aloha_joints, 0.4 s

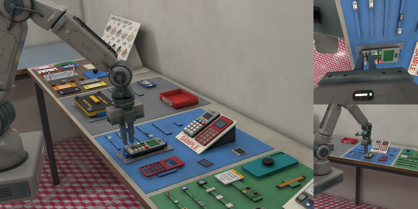R joints 15 19 3 118 -2 43 -118, 477 -89 54, 0 0 -100, 95 30 0, 12. Torso joints 410. Base. Camera 404 -1283 631, 13 92 -36, 98 -17 -7
[0.262, 0.329, 0.059, 2.057, -0.027, 0.755, -2.061, 0.11, 0.410, 0.000, 0.000, 0.000]

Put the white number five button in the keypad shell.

[0.108, 0.283, 0.108, 2.113, -0.043, 0.747, -1.847, 0.14, 0.410, 0.000, 0.000, 0.000]
